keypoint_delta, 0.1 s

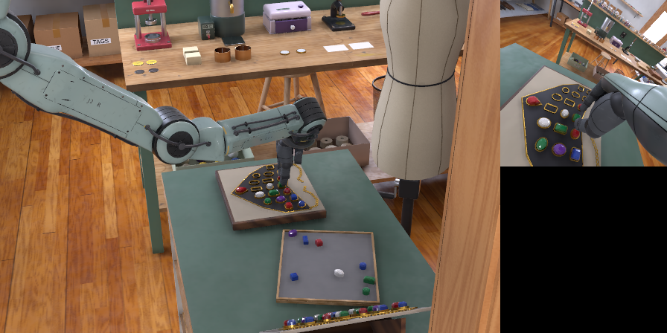R 57 931 1589, -11 99 0, -6 -1 100, 9, tips 19 36 148, 21 75 150, 8 53 85, -13 49 76. Camera 993, -1 49 87, 100 3 0

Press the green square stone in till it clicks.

R489494494525498476524503485t500499500i500501500m500500503r500500503
